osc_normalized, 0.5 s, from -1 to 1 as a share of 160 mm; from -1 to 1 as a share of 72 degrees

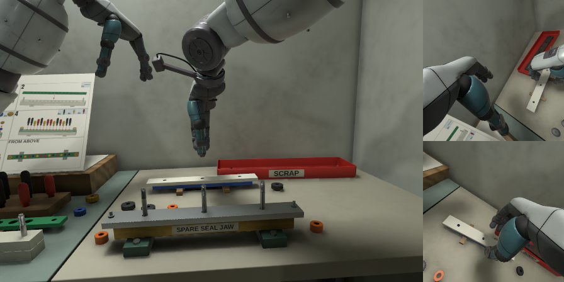R 734 176 124, 0 1 -100, 82 57 0, 51, tips 21 23 153, 33 93 154, 9 94 154. L 676 360 312, 0 0 -100, -100 0 0, 119, tips 21 14 152, 30 -130 154, 6 -130 154. Base. Camera 231 -173 242, 83 53 -17, 53 -85 -3

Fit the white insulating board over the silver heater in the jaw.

[0.119, 0.086, -0.314, -0.005, -0.012, 0.001, 0.12, 0.000, 0.000, 0.000, 0.000, 0.000, 0.000, 0.000, 0.000, 0.000, 0.000, 0.000, 0.000, 0.000, 0.000, 0.000, -1.00, 0.000, 0.000, 0.000, 0.000, 0.000, 0.000, 0.000, 0.000, 0.000, 0.000, 0.000, 0.000]
